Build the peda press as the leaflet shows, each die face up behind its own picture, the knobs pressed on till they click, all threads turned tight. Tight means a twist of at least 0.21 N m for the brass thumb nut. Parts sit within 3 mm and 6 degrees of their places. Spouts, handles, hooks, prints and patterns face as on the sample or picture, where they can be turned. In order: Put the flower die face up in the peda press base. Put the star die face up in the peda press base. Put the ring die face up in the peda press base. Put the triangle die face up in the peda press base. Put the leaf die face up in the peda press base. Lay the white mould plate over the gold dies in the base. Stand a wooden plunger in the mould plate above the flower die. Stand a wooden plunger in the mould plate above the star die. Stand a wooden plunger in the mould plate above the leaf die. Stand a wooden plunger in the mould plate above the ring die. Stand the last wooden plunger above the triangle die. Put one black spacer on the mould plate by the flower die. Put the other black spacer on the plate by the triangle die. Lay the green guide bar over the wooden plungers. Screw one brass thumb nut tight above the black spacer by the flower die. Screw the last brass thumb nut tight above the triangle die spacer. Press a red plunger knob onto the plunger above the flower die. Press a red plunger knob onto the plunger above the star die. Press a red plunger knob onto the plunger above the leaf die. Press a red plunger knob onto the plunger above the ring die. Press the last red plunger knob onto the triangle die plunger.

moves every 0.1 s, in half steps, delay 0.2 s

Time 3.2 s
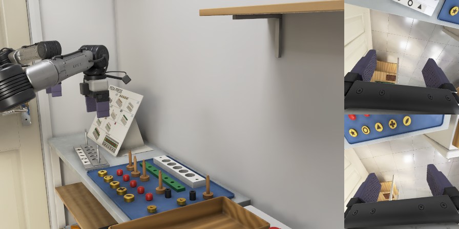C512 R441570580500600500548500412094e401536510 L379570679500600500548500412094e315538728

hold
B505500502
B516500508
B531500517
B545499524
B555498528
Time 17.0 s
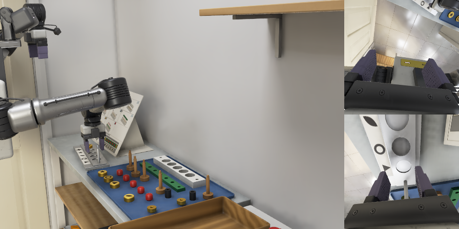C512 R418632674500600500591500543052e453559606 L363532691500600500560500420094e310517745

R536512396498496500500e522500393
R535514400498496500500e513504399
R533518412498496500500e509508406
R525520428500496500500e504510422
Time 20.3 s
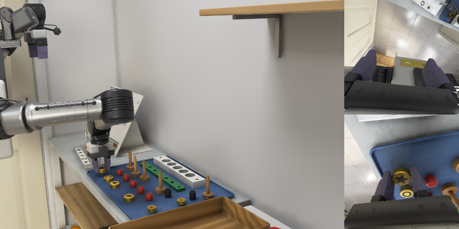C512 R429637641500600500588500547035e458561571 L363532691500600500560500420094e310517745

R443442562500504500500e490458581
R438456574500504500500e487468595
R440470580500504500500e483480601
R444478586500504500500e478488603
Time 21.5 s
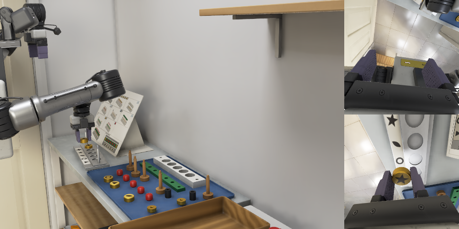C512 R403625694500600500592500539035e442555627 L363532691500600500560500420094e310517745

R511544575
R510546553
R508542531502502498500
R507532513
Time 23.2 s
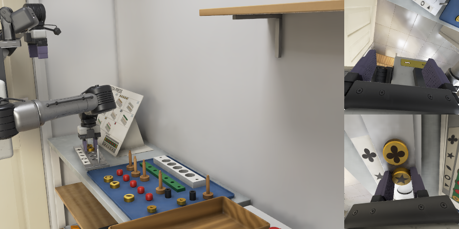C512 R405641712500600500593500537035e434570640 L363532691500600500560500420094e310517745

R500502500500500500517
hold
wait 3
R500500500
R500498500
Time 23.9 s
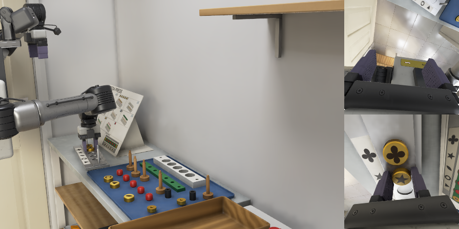C512 R405641712500600500593500537047e434570640 L363532691500600500560500420094e310517745

R502490496
R505480488
R512470467500498500500e522468474
R522468445
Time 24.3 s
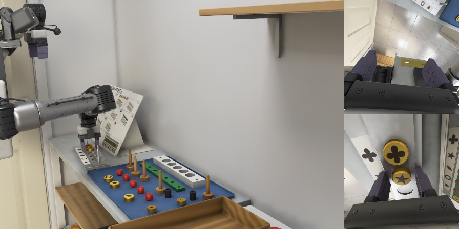C512 R405640712500600500593500537052e435568639 L363532691500600500560500420094e310517745

R530472422500498500500
R535478408498496500500
R537484402498496500500e550474413
R537490402500496500500e547478409
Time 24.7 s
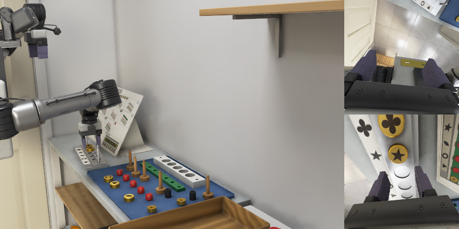C512 R410634699500600500592500538052e444561626 L363532691500600500560500420094e310517745

R539494401500496500500e541482409
R539498401498496502500e537488404
R537500400498496500500e531492404
R537502400500496500500e525496402
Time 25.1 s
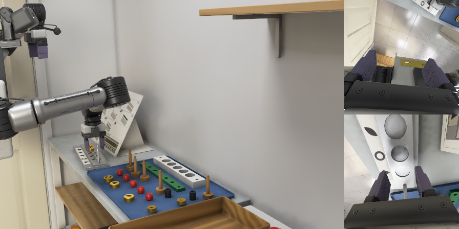C512 R418632678500600500591499541052e453557606 L363532691500600500560500420094e310517745

R537504400500496500500e522498395
R539506401498496500500e516500395
R537508402498496500500e510502392
R537510404500496500500e502506394
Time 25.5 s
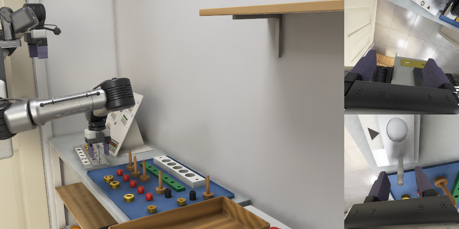C512 R426632657500600501590500544052e458557584 L363532691500600500560500420094e310517745

R535514406500496500500e496510395
R535516412498496500500e491514403
R528518426e490514417
R522518443500498500500e488514439
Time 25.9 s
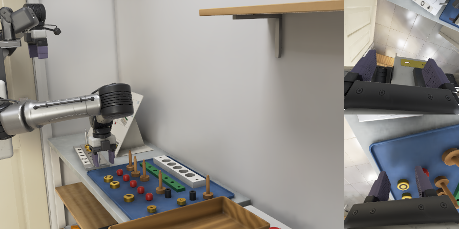C512 R434635636500600500589500547052e457559562 L363532691500600500560500420094e310518745

R513518465
R507514482
R502508494
hold
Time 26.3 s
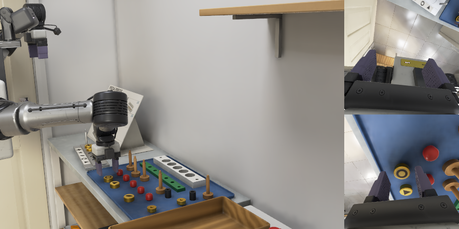C512 R438638626500600500588500548052e456561552 L363532691500600500560500420094e310518745

R502500500
hold
R500502500
R500510500
R500520500
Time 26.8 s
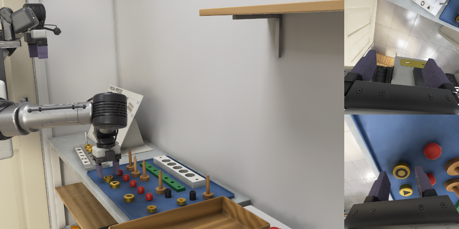C512 R438639625500600500588500548052e456562552 L363532691500600500560500420094e310518745

R500520500
R500516500
R500510500
hold
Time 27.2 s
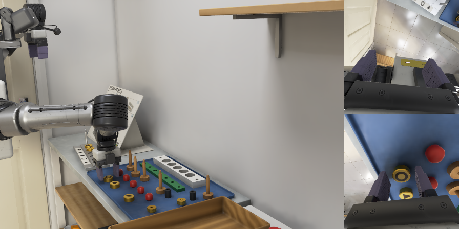C512 R438643625500600500588500548052e456564553 L363532691500600500560500420094e310518745

hold
hold
R500500500500500500460
R500500500500500500460
R500500500500500500460
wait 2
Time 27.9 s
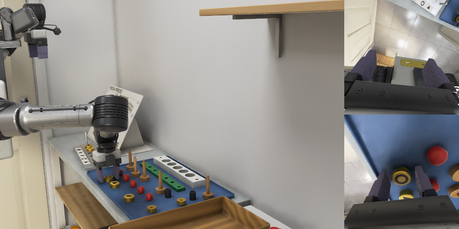C512 R438643625500600500588500548052e456564553 L363532691500600500560500420094e310518745

R500500500500500500460
R500500500500500500464
hold
R498494500
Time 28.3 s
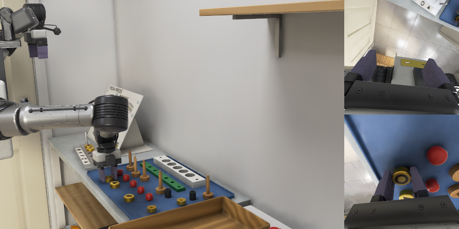C512 R438644625500600500588500548035e456564553 L363532691500600500560500420094e310518745

R496484502
R483476509
R460470519500502500500
R436470531e508480555
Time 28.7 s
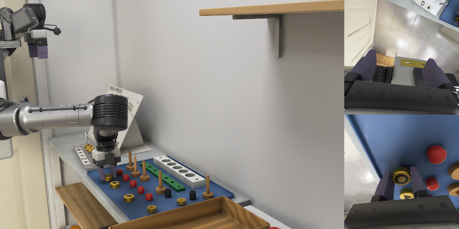C512 R437641626500600500588500548035e456563553 L363532691500600500560500420094e310518745

R420474546500504500500e512480577
R418480558500504500500e511484599
R421486564500504502500e504490613
R428488575500504502500
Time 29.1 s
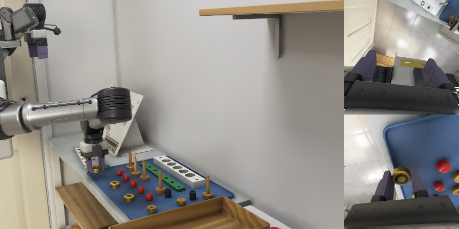C512 R421635635501600500589499545035e458559569 L363532691500600500560500420094e310517745

R440490584500506502500
R453494593500506500500
R471496598500506500500
R487498601502506500500e477500589
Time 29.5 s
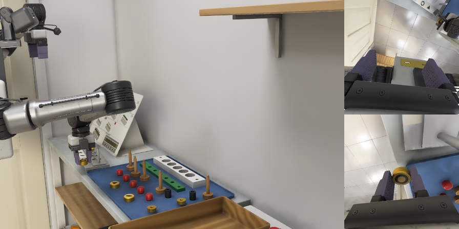C512 R408633652500600499591500542035e457558593 L363532691500600500560500420094e310517745

R502500604502506500500
R515502601
R523506596500504500500
R526508582
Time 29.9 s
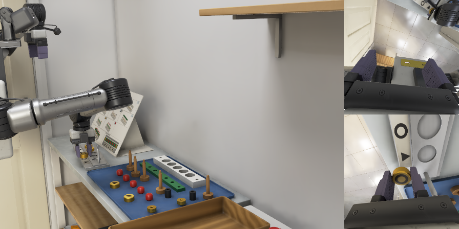C512 R408634674500600499592500538035e452560611 L363532691500600500560500420094e310517745

R527512566502502500500
R523514544502502498500
R514516523
R509510511
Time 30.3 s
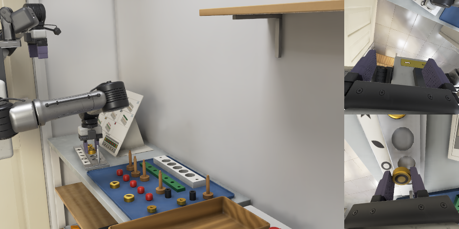C512 R412636689500600500593500536035e448564620 L363532691500600500560500420094e310517745

R504506502500500500500
hold
hold
hold
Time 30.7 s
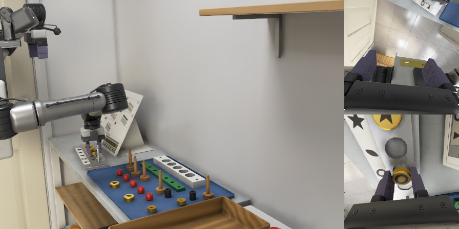C512 R413638690500600500593500536035e448565621 L363532691500600500560500420094e310517745

R502506500
R502512500e498500504
R500514500
R500510500
R500508500
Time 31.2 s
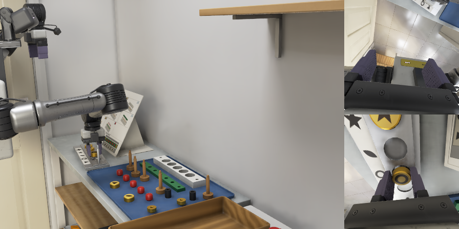C512 R413640690500600500593500536035e447566621 L363532691500600500560500420094e310518745

R500506500
hold
hold
R500502500500500500517
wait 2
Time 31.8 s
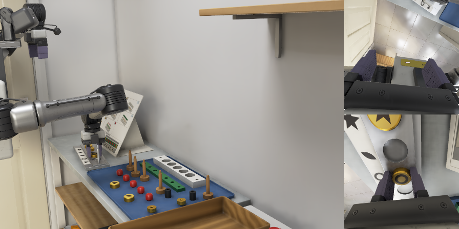C512 R413641690500600500593500536035e447566621 L363532691500600500560500420094e310518745

hold
hold
hold
R500494498
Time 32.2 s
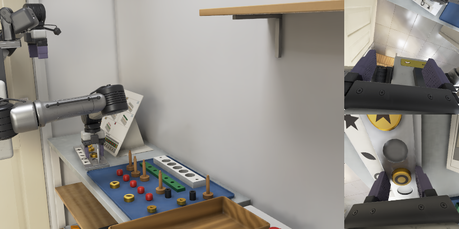C512 R413641690500600500593500536052e447566621 L363532691500600500560500420094e310518745

R502484494
R510472479
R519466453500498500500
R531468428500496500500
R539474411500496500500e533474410
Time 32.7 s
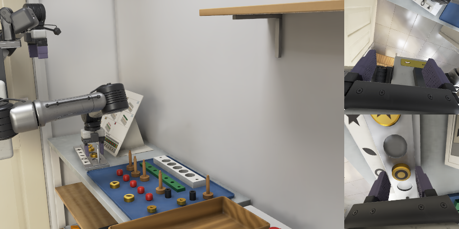C512 R415637687500600500593500536052e450563616 L363532691500600500560500420094e310518745

R539484403500496500500e531480400
R540488399500496500500e526484396
R542494397498496502500e520490391
R544498399498496500500e514496389
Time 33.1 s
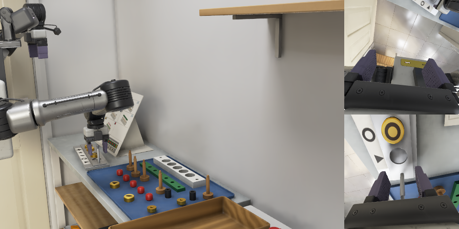C512 R422632668500600501592499539052e456559595 L363532691500600500560500420094e310517745

R542502399500496500500e509502384
R542504399500496500500e501502384
R542506399498494500500
R542508399
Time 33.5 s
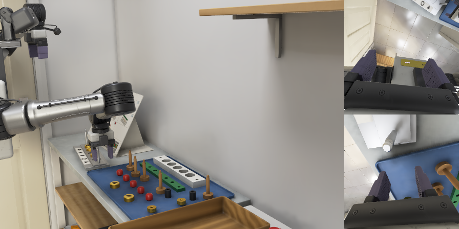C512 R431632646500600501591500542052e458558570 L363532691500600500560500420094e310517745

R541510401500496500500
R539516403500496500500
R534518414498496500500
R527520430e473510432
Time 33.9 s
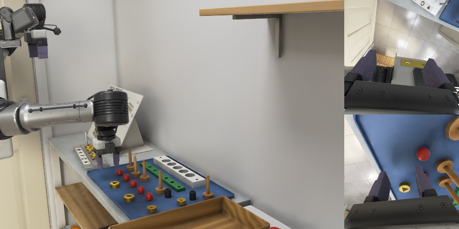C512 R440634625500600501589500545052e454562545 L363532691500600500560500420094e310517745

R521520453500498500500e479508452
R514518473
R505512486
hold
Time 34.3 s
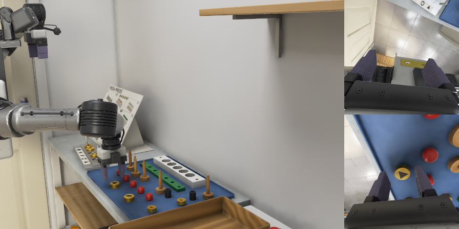C512 R446638611500600500588500547052e449565534 L363532691500600500560500420094e310517745

hold
hold
R502510500
R502520500
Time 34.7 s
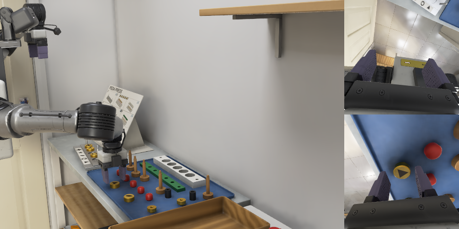C512 R446639610500600500588500547052e449565533 L363532691500600500560500420094e310517745

R500524500
R498518502
R500510500
hold
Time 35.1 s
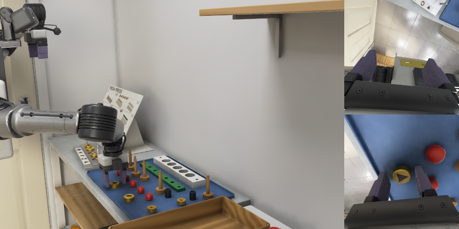C512 R446643610500600500588500547052e450567534 L363532691500600500560500420094e310517745

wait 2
R500500500500500500460
R500500500500500500460
R500500500500500500460
hold
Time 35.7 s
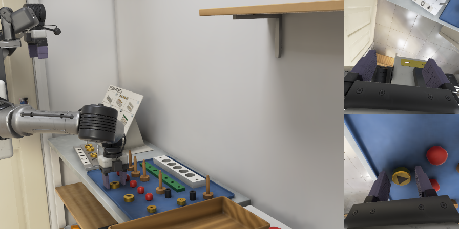C512 R446644610500600500588500547052e450567535 L363532691500600500560500420094e310517745

R500500500500500500460
R500500500500500500464
hold
hold
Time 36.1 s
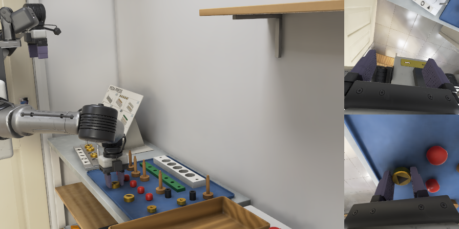C512 R446644610500600500588500547035e450567535 L363532691500600500560500420094e310517745

R500494502
R498482502
R493466514
R488450533
R478440557500502500500
R470440576500504500500e525460574
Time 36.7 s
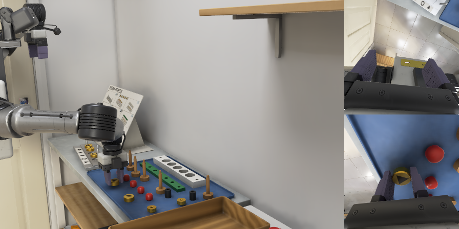C512 R445639612500600500588500547035e450565536 L363532691500600500560500420094e310517745

R466446586500506500500e525454592
R463450592500506500500
R461456593500504500500
R459462595500504500500
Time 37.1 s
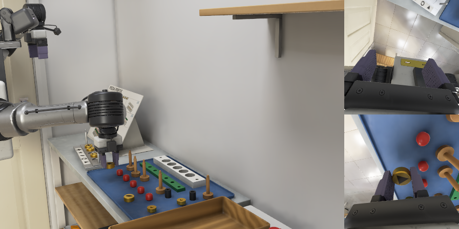C512 R439626628500600500590500544035e455556555 L363532691500600500560500420094e310518745

R461468595502504500500
R459472597502506500500e498476610
R459476599500506500500e492476612
R458482601500504500500e486484611
